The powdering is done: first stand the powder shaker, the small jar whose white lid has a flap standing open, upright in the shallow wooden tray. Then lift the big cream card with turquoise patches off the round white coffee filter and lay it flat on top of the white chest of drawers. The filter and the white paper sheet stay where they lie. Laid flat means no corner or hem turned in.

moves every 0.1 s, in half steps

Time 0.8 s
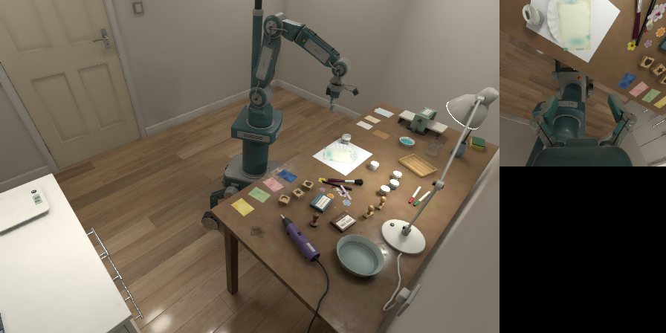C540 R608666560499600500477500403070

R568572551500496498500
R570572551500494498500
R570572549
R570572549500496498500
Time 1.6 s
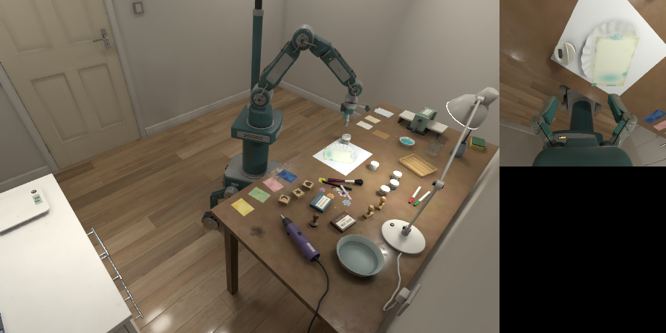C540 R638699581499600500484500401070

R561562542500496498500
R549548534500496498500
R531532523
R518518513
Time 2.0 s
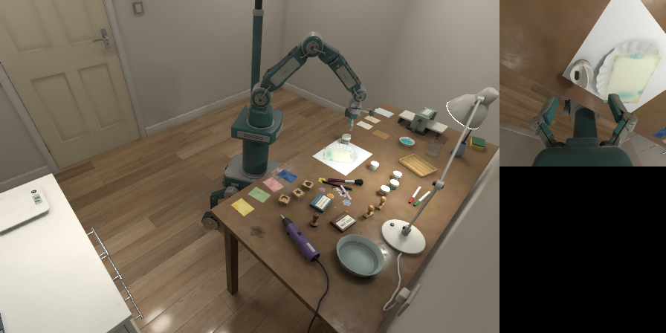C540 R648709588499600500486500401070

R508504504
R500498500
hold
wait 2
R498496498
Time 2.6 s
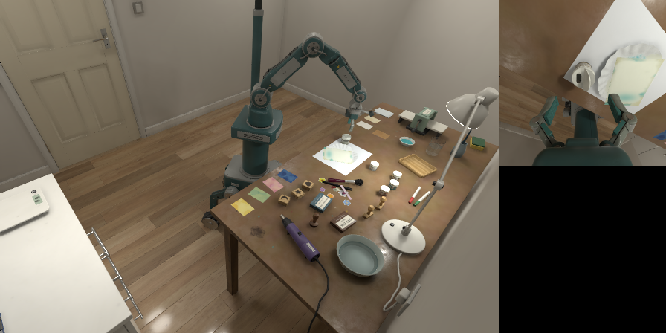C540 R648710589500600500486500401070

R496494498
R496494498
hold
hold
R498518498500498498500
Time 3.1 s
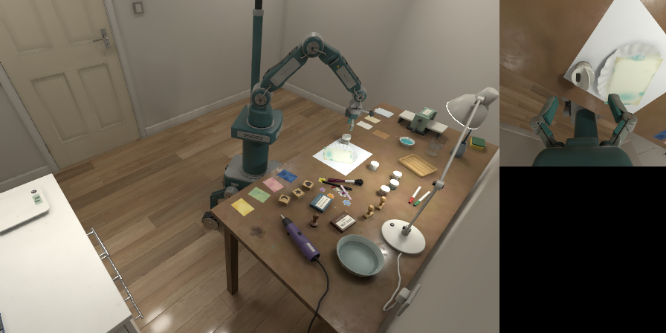C540 R648709588500600500486500401070

R496540496
R496550496
R498548498
R498548500
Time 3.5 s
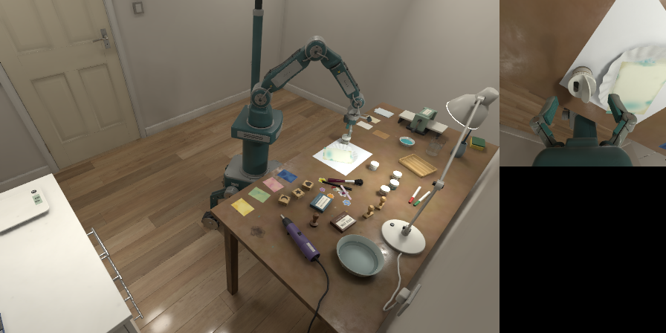C540 R648720588500600500486500401070

R498544500
R498540498
R498534498
R498520498
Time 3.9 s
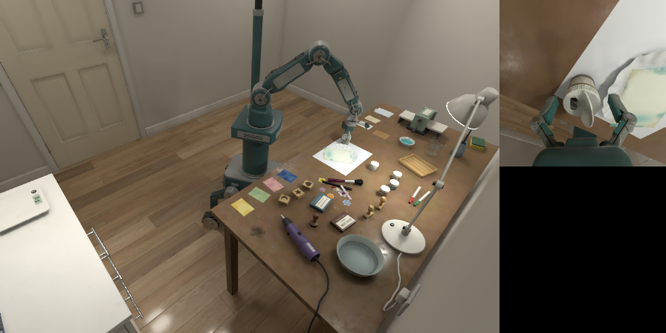C540 R648729588500600500486500401070

hold
R498496500
R498496500500500500460
R498496500500500500460
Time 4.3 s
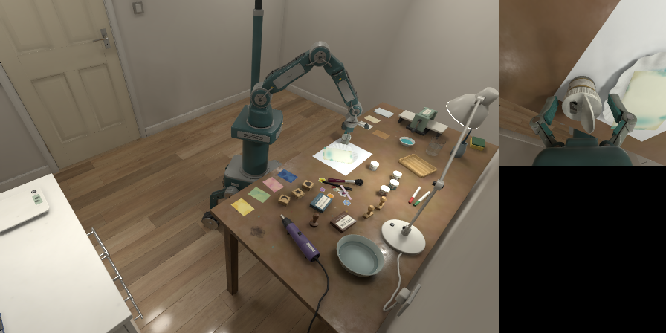C540 R648730588500600500486500401067

R498496498500500500460
R498496498500500500460
R498498500500500500460
R498500500500500500490
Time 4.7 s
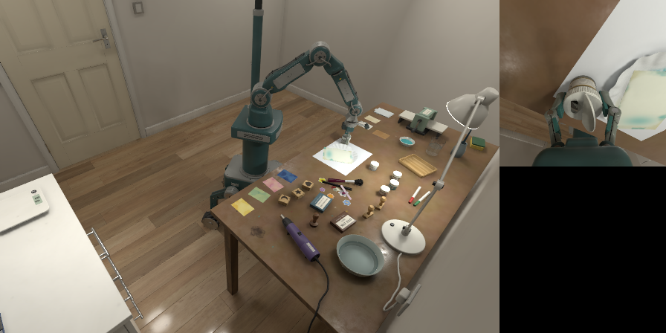C540 R648730588500600500486500401047

R498500500500500500490
R498500500500500500490
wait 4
R496474500500502500500
R498448498500504500500
R508422490500506498500
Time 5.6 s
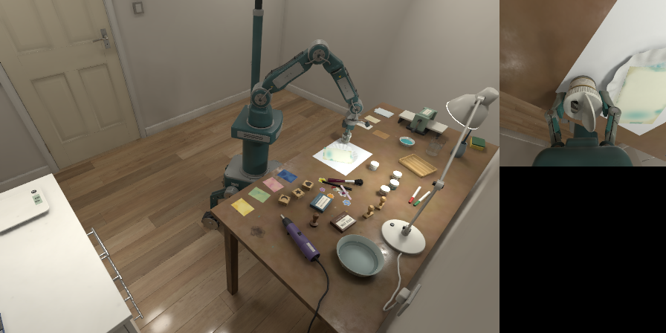C540 R648725588500600500485500401047

R523414479500506500500
R550432458500508500500
R574462439500508500500
R587482427502508500500
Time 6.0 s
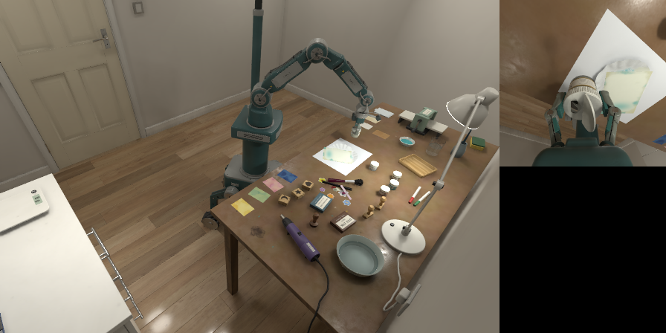C540 R658711580500600500480500402047

R589492425500508500500
R585494429500506500500
R580494433500506498500
R564496446498506498500
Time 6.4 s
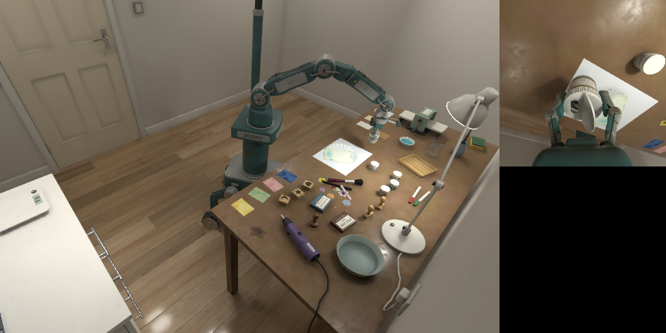C540 R678710564500600501475500403047

R543498464
R523496481
hold
hold
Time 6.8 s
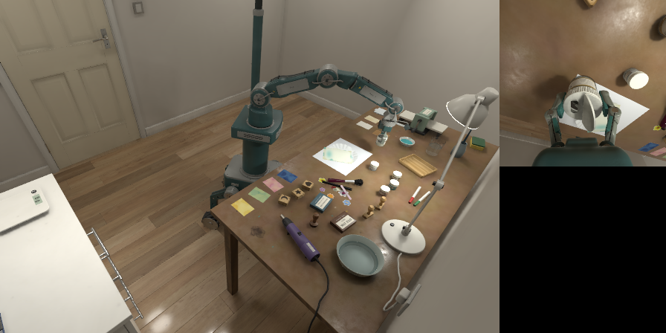C540 R684710559500600500473500404047

hold
hold
hold
B502502498
B510509493
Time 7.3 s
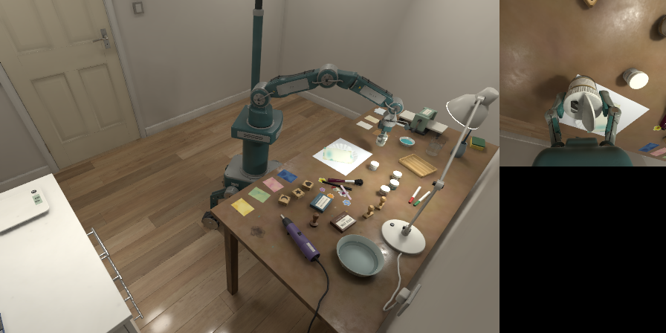C540 R684710559500600500473500404047

B521518486
B531527479
B539534474
B545538470
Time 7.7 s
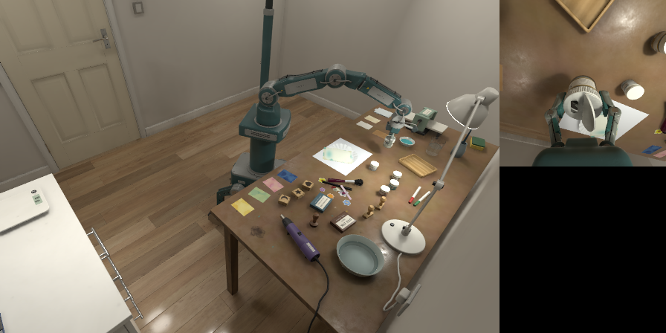C540 R696710556500600500467500405047

B547538468
B545537468
B541534471
B535528476
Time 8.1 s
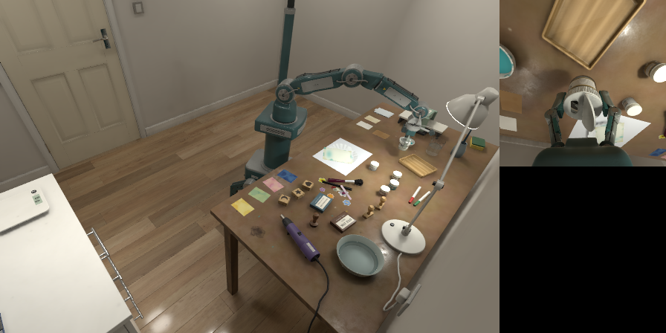C540 R714710550500600499459499409047

B527522481
B516513488
hold
hold
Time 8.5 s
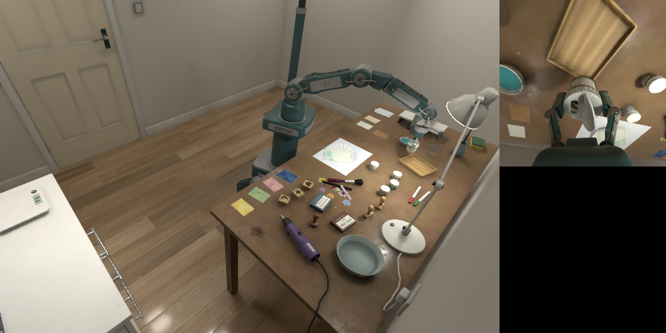C540 R721710547500600499455499411047

hold
hold
hold
hold
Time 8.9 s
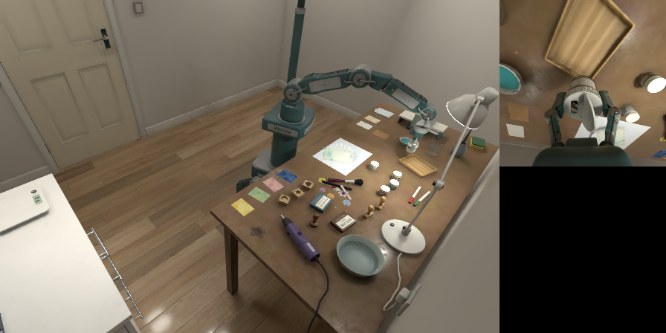C540 R720710546500600500455500411047

hold
hold
hold
R508510490
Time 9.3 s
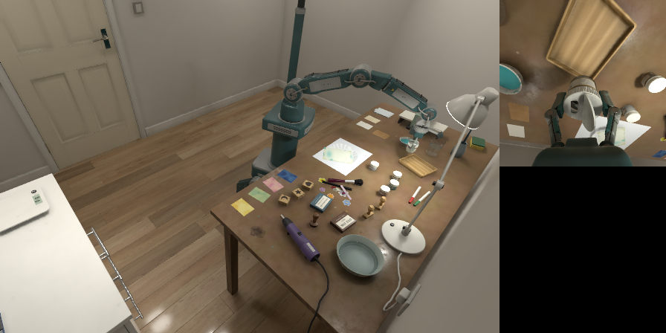C540 R720710547500600500455500411047

R521524479
R527534469500502500500
R531538467
R523544475500502498500
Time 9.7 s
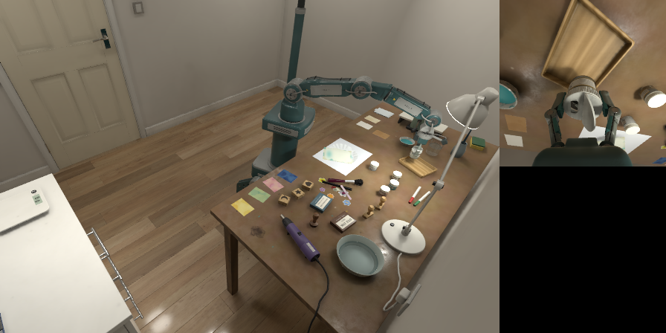C540 R727717541500600500454500411047

R511544486
R504538494
R500530500500500500500
R498522500
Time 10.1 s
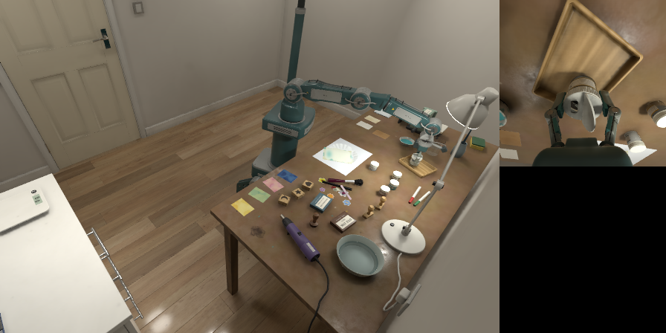C540 R728726539500600500454500411047

R498516500
R498506500
hold
hold
hold
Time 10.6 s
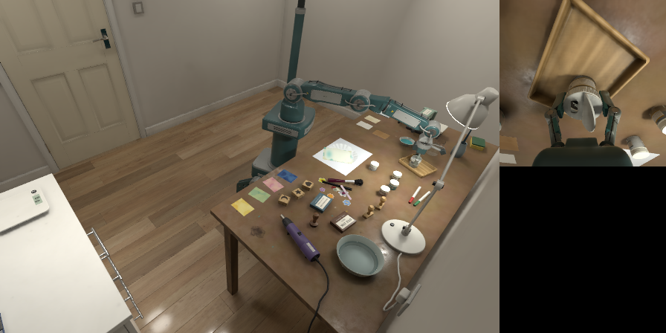C540 R729729539500600500454500411047

hold
R498496504
hold
hold
hold
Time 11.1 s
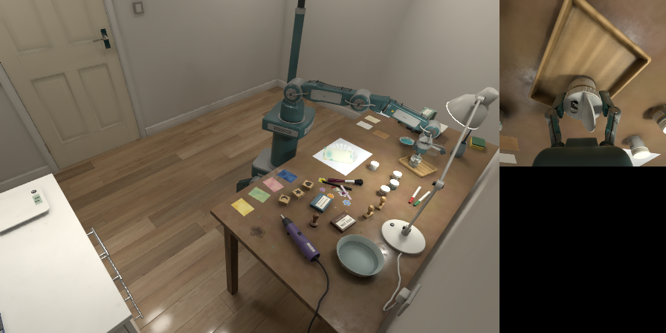C540 R729729539500600500454500411047

R496498500500500500517
hold
hold
hold
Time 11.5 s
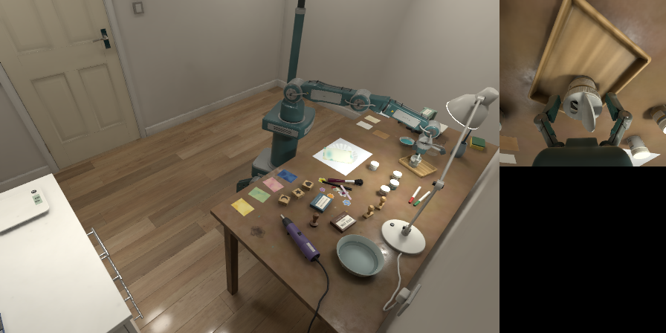C540 R728729539500600500454500411064

hold
hold
R498480502
R498454502
R496432500
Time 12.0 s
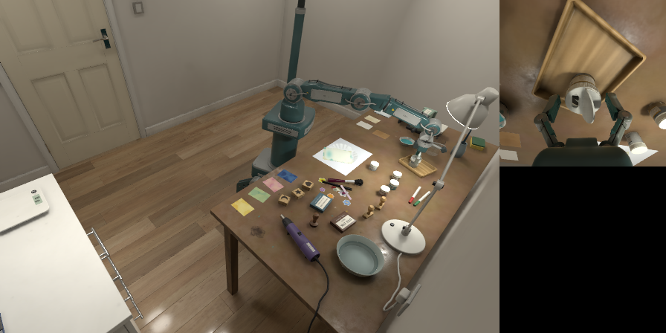C540 R729725539500600500454500411064

R496422500
R494432502500512500500
R490458506502536500500
R486476505502558500500
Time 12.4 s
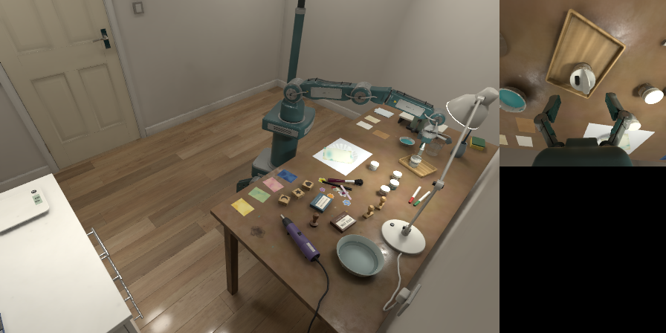C540 R728712540500600500444500417064

R482484505500576500500
R482488507500586500500
R482490509500590500500
R480490509500588500460
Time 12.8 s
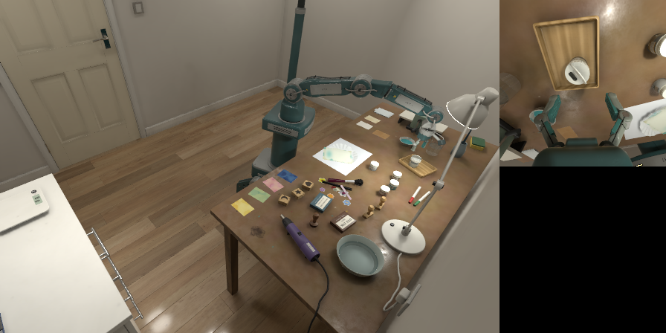C540 R724710541500600500406500466064

R480488507500588498460
R484490505500570498460
R492494504500534500460
R498496502500508500471
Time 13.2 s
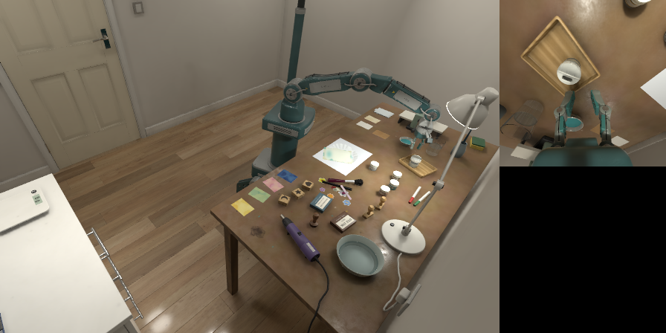C540 R722708542500600499401500513017

R498496500
hold
hold
hold
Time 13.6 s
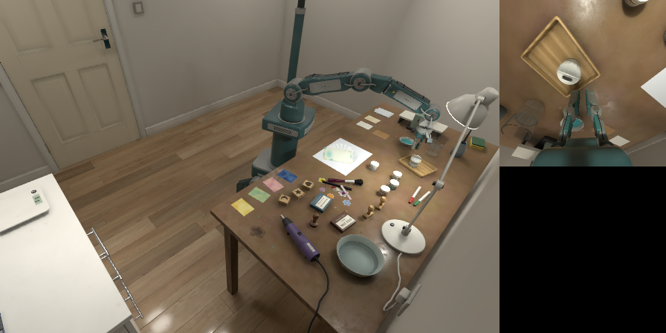C540 R722708542500600500401500513008

B497501498
B489503494
B477506488
B465509482
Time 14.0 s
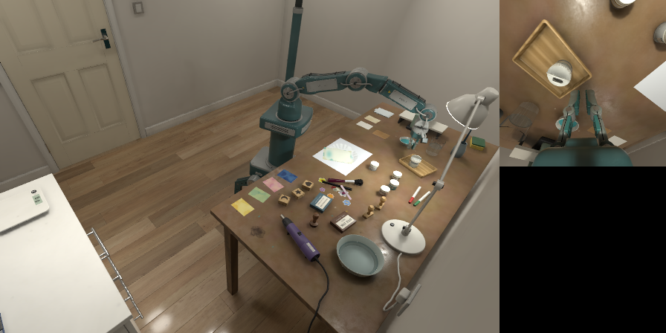C540 R714708543500600500401500515008

B454512476
B447514471
B441516468
B439517467
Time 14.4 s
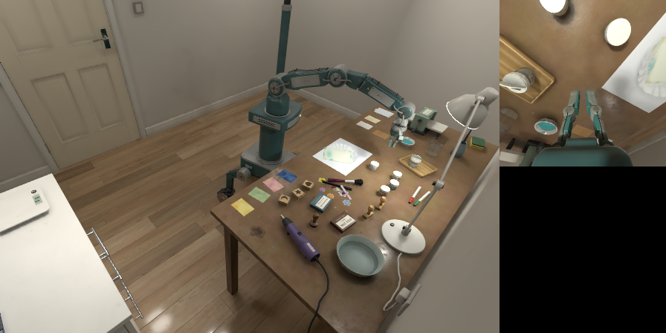C540 R688708546500600500403500524008

B439517466
B441516467
B446514470
B453512474
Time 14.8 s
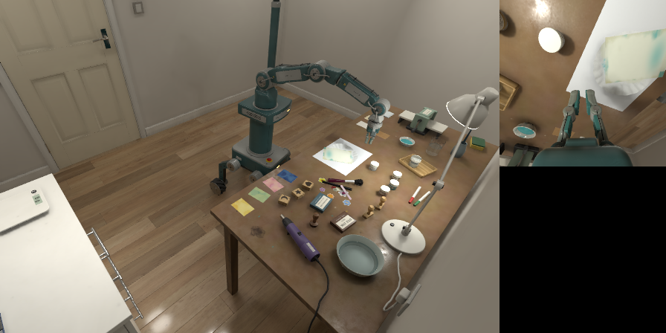C540 R661708553500600500406500533008

B461510479
B472507485
B484504491
hold
